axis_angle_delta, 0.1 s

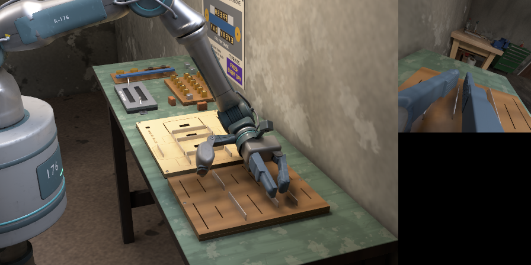R 702 -90 41, 38 -88 -29, -91 -42 5, 13. Base. Camera 681 -1115 651, -12 90 -42, 99 12 -3

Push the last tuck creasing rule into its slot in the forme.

position: 0.0 0.1 -0.5
base: 0.0 0.0 0.0
